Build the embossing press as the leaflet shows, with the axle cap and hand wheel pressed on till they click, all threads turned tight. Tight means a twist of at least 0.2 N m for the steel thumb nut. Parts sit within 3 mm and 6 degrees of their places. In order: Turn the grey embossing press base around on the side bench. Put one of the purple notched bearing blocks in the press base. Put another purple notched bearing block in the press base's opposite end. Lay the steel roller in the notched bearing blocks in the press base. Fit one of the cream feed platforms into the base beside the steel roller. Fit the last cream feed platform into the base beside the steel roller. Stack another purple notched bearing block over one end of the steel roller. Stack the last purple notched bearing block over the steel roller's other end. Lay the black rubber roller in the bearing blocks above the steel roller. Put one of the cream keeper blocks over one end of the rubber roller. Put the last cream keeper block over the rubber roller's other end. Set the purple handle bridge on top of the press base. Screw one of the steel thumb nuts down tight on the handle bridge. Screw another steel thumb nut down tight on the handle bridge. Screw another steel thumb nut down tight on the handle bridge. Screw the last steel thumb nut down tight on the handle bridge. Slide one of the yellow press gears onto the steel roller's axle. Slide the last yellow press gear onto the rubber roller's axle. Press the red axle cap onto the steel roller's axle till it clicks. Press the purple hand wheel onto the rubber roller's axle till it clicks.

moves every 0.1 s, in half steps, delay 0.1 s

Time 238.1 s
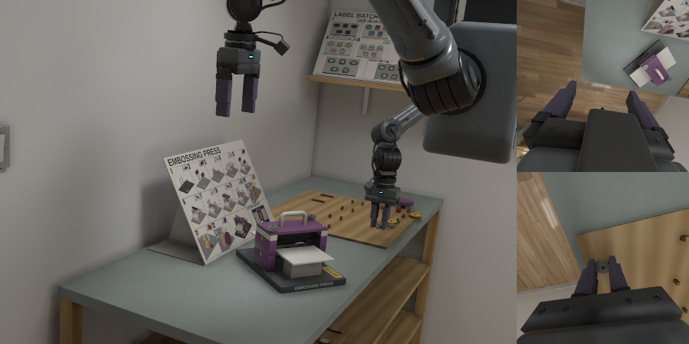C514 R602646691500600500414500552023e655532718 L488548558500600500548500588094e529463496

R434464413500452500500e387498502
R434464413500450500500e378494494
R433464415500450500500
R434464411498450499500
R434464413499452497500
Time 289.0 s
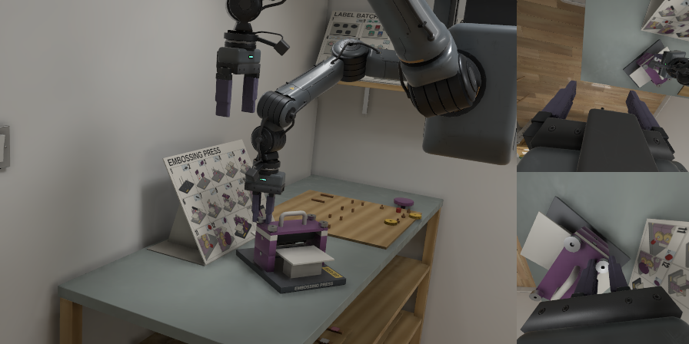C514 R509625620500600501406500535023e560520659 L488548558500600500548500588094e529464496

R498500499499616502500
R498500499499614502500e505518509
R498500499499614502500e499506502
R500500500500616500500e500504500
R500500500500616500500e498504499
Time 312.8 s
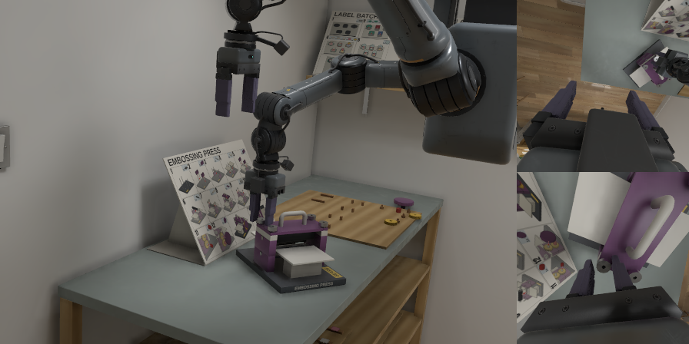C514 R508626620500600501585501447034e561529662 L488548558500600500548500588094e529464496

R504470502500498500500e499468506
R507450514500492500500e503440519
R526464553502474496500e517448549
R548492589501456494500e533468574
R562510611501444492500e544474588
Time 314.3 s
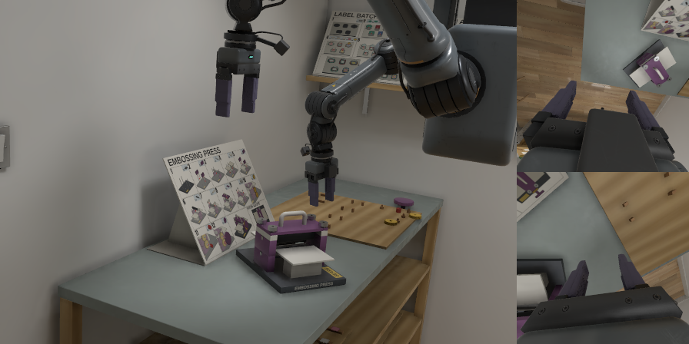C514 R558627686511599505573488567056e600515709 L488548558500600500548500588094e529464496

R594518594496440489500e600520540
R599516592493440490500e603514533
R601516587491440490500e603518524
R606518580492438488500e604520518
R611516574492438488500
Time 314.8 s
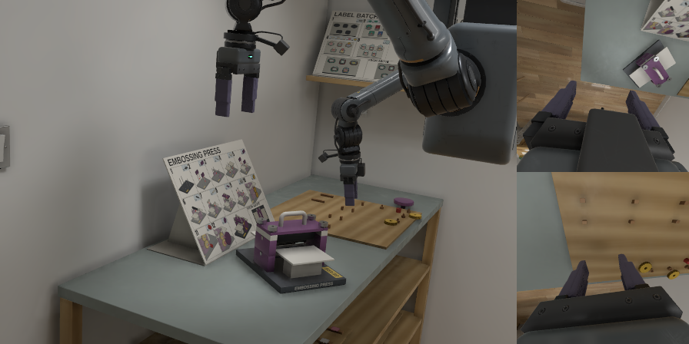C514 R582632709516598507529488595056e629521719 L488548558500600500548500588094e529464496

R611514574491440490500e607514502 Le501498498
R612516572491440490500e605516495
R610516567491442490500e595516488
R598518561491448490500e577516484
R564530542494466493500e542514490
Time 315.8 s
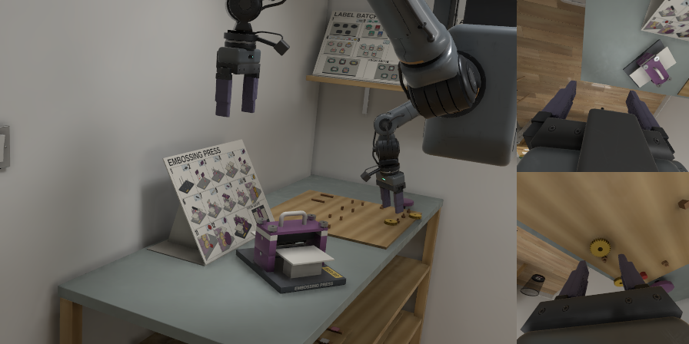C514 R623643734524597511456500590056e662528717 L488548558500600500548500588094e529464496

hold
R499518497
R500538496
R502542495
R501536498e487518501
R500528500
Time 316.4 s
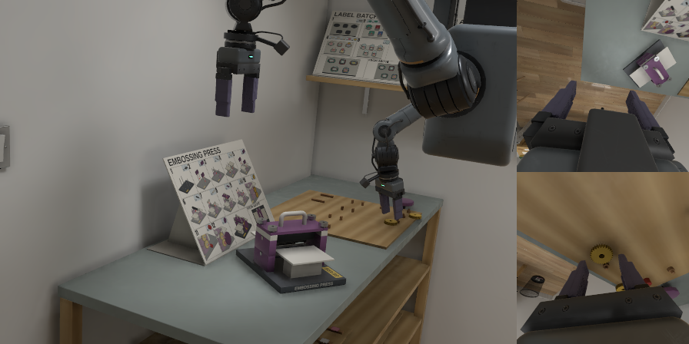C514 R623649734524596511456500590056e658530718 L488548558500600500548500588094e529464496

R500520500500500500460
R500510500499500502460
R500504500499500502460
R502500501500500500500
R500500500500500500460
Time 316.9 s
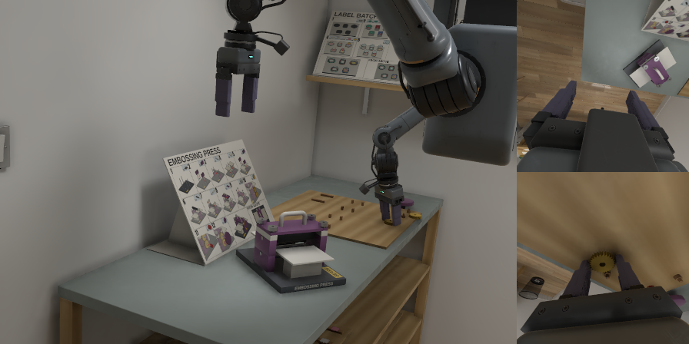C514 R623654734523597511456500590047e657533718 L488548558500600500548500588094e529464496

hold
R500496500
R498480495499500502500
R491466485498500505500
R475472458491500516500
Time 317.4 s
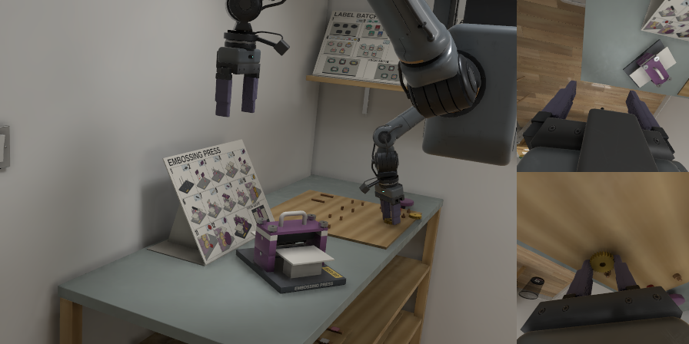C514 R623652733522597511456500590040e658532718 L488548558500600500548500588094e529464496

R453486429485500528500
R441496406480500539500
R436498394478500545500
R432496388477500547500
R430496388476500548500
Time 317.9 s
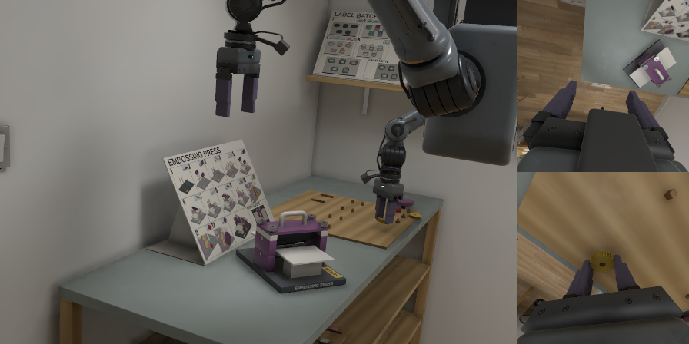C514 R612648716499600500456500590040e670530715 L488548558500600500548500588094e529464496

R430496388474500548500
R433494391474500548500
R431492390476500548500
R433490389477500547500
R433490389477500547500
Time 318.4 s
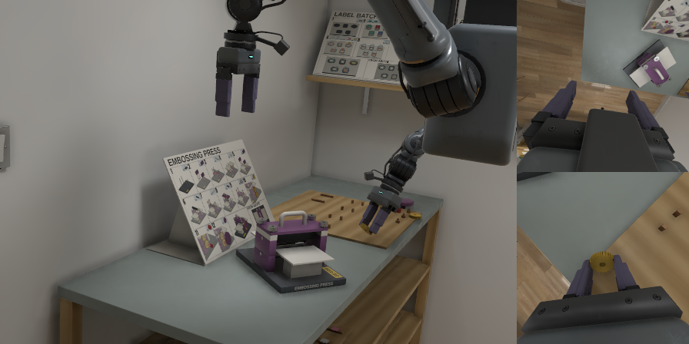C514 R591646683453585477456500590040e673532713 L488548558500600500548500588094e529464496

R435490390476502548500
R435490390476502548500
R437488391477500547500
R440488394478500545500
R444490405480500544500
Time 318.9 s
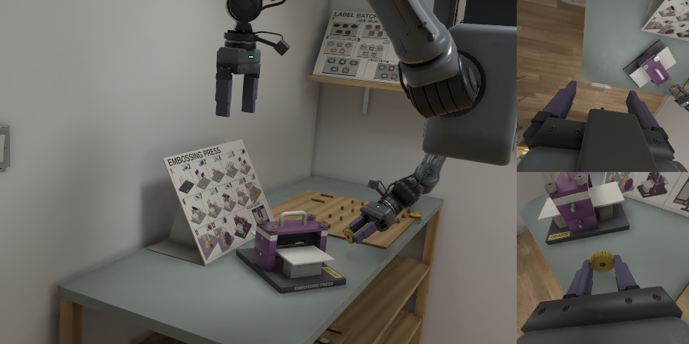C514 R572643653423550462456501590040e659549714 L488548558500600500548500588094e529464496

R452498426486500531500
R460506452493502516500
R465512471497500507500
R469518482
R480510491500500500500
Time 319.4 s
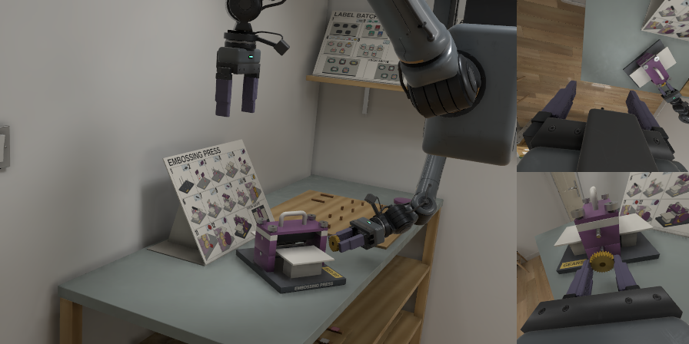C514 R559643636413526458456500590040e646568706 L488548558500600500548500588094e529464496

hold
hold
R502502501
hold
R499500502500502500500
R497500503
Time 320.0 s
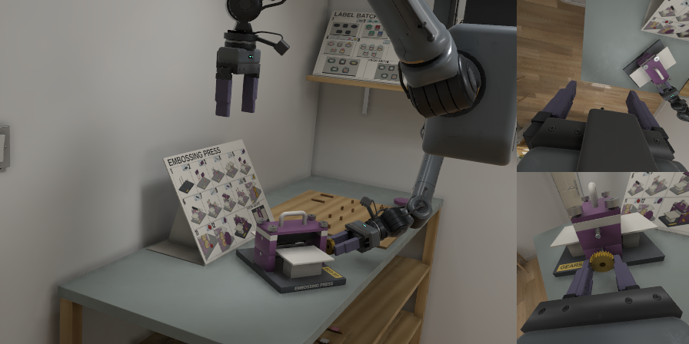C514 R557645635413526458456500590040e644570705 L488548558500600500548500588094e529464496

R494500499
R493500497e489502500
R491500496e487502501
R491498496
R492498494
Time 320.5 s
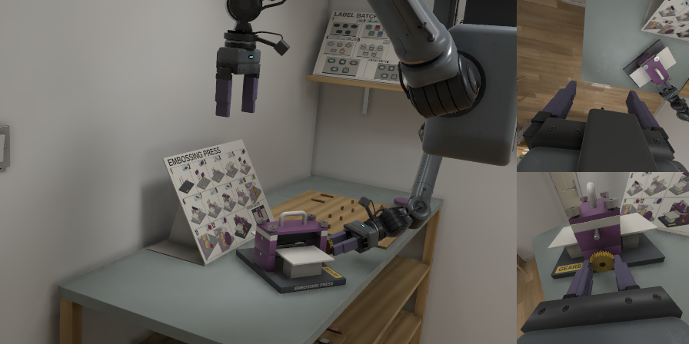C514 R555645634413526459457500590040e643571705 L488548558500600500548500588094e529464496

R491500496
R491500496
R491500496
R491500496
R491500496
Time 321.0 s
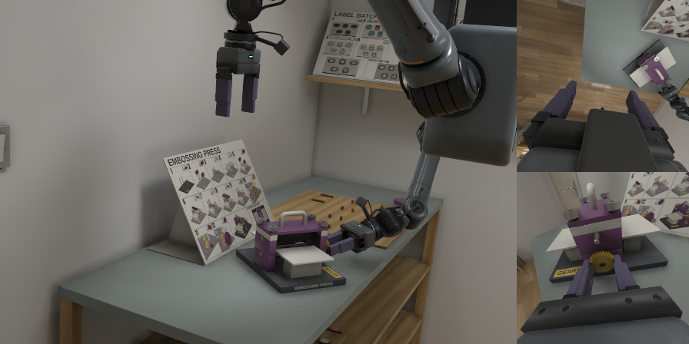C514 R553645633413526459457500590040e641572705 L488548558500600500548500588094e529464496

R491500496
R491500496
R491500496
R493500497
R496500498
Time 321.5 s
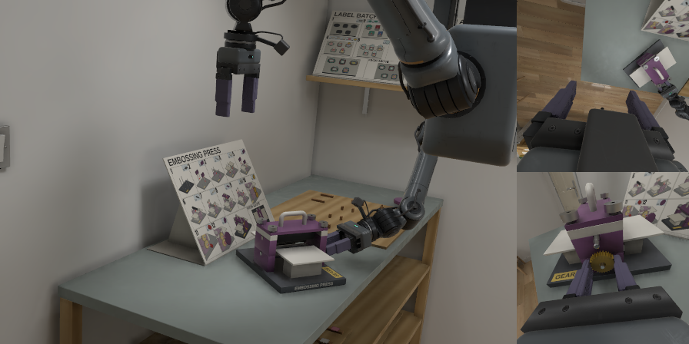C514 R550645632413526459457500590040e639573704 L488548558500600500548500588094e529464496

R498500499500500500510
hold
hold
hold
hold
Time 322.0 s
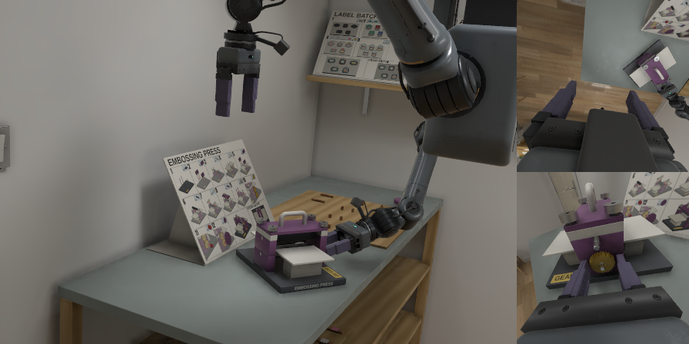C514 R550645632413526459457500590050e639573704 L488548558500600500548500588094e529464496

hold
hold
hold
R527496514499502497500
R553494534499502493500
R570496564496502480500
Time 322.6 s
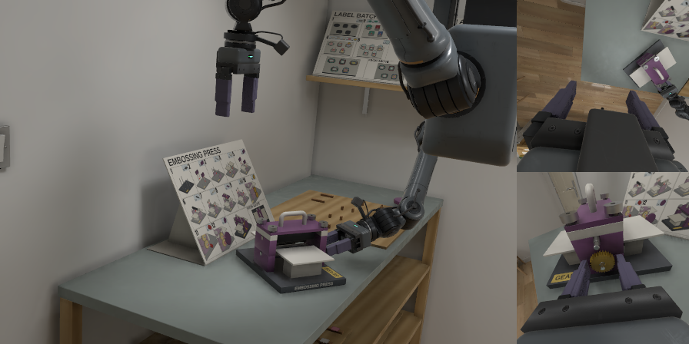C514 R551644633413526459458501591050e641572705 L488548558500600500548500588094e529464496

R572496585492504468500
R575496602490506458500
R581498608488506453506
R583498609489506451500
R581496608491508452500
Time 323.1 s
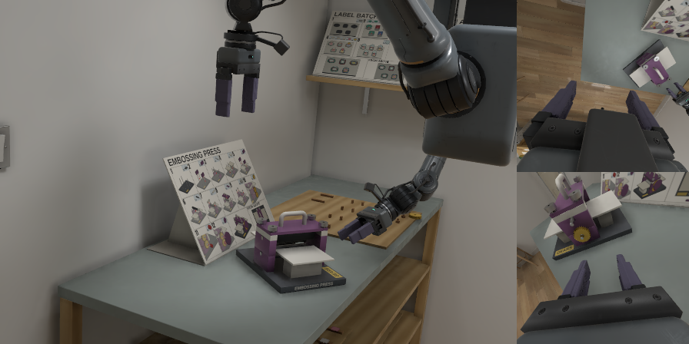C514 R572643656423549460465520592050e661548714 L488548558500600500548500588094e529464496

R581496608491510452500
R583496609493512453500
R584496612495514452500
R583496614497516453500
R583496614499516453500
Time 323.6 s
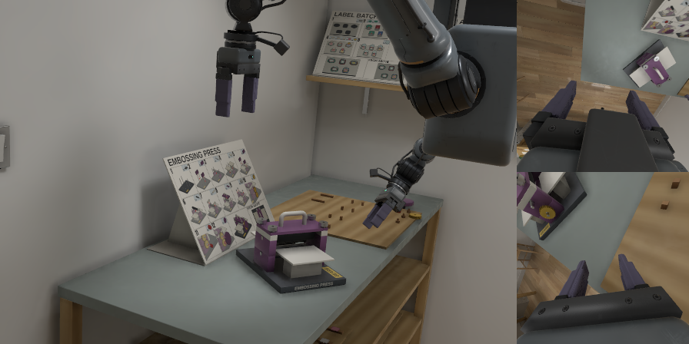C514 R596642686447576462489538592056e679529711 L488548558500600500548500588094e529464496

R584496612502518452500
R583494614503520453500
R585492615505520454500
R585492615509520456500
R583492614511522457500
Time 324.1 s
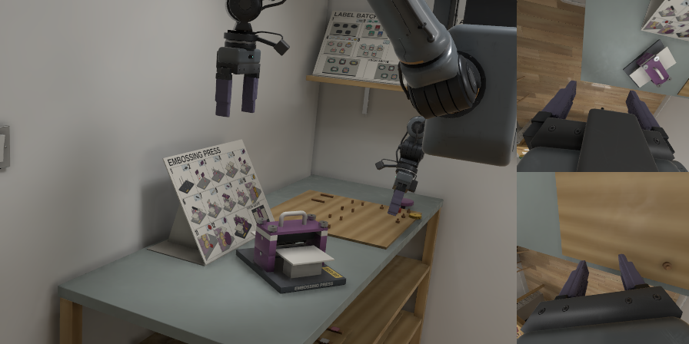C514 R620640716477593470522535591056e683524709 L488548558500600500548500588094e529464496

R583492614513522457500
R583492614514522458500
R580492610514522458500
R572496598513520462500e444526523
R548516565510512474500e448522518
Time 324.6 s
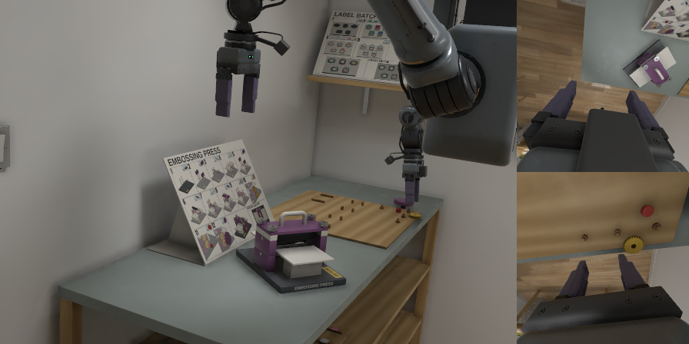C514 R641638744506598481549514586056e675528713 L488548558500600500548500588094e529464496

R522534534507506485500e457520513
R507528514
hold
hold
hold
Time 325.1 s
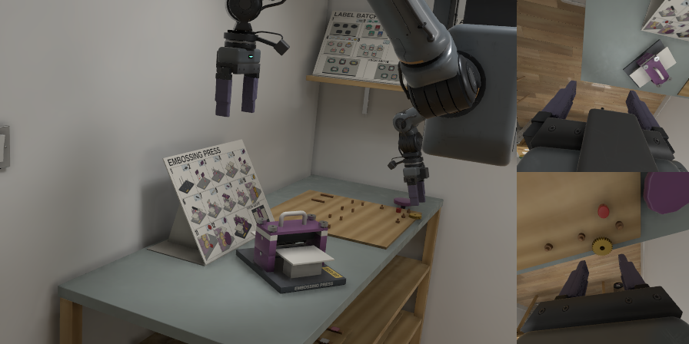C514 R650642756521597485557500582056e666532716 L488548558500600500548500588094e529464496

hold
hold
R499500502
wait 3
R502520501
R502540501
